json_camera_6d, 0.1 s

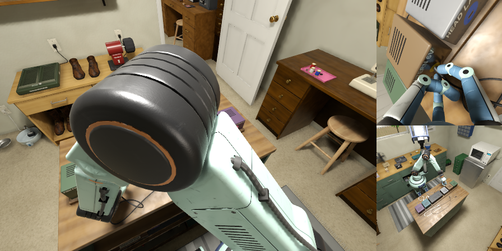R -274 208 629, -29 12 95, 36 93 -1, 18, tips 0 28 101, 9 -1 141, -15 5 148. Base. Camera 1527, 0 -67 -75
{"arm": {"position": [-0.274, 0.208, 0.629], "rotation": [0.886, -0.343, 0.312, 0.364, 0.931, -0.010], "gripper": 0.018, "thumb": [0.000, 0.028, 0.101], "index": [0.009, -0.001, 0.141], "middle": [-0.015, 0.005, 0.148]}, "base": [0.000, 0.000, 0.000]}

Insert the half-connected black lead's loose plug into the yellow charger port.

{"arm": {"position": [-0.272, 0.211, 0.628], "rotation": [0.886, -0.343, 0.312, 0.365, 0.931, -0.011], "gripper": 0.004, "thumb": [0.000, 0.028, 0.102], "index": [0.004, 0.000, 0.140], "middle": [-0.010, 0.005, 0.147]}, "base": [0.000, 0.000, 0.000]}
